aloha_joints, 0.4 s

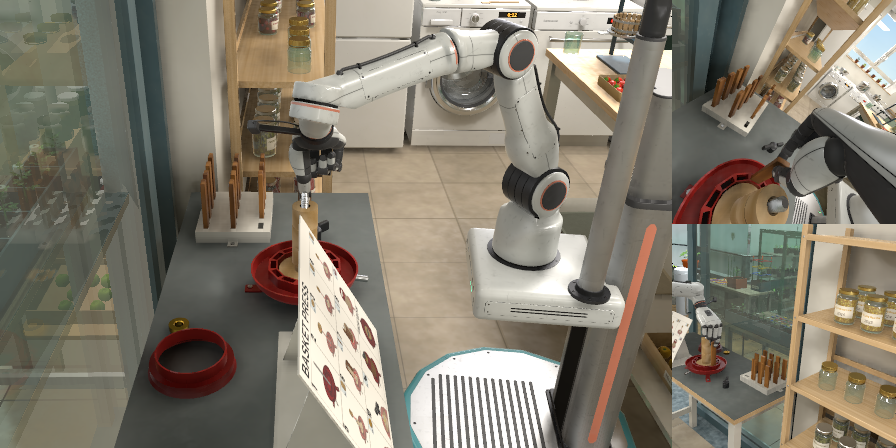R joints -33 18 85 -73 118 80, 564 163 195, 1 -2 -100, 10 -99 3, 0, tips 22 53 176, 23 81 178, 9 64 89, -15 61 79, -31 60 72. Torso joints 390. Base. Camera 388 1469 870, 7 -87 -49, -99 -10 2
[-0.569, 0.310, 1.484, -1.283, 2.052, 1.390, 0.00, 0.022, 0.053, 0.176, 0.023, 0.081, 0.178, 0.009, 0.064, 0.089, -0.015, 0.061, 0.079, -0.031, 0.060, 0.072, 0.390, 0.000, 0.000, 0.000]

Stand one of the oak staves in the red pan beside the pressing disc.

[-0.550, 0.292, 1.515, -1.211, 1.982, 1.424, 0.00, 0.024, 0.061, 0.173, 0.025, 0.072, 0.175, 0.009, 0.064, 0.089, -0.015, 0.062, 0.079, -0.031, 0.060, 0.072, 0.390, 0.000, 0.000, 0.000]
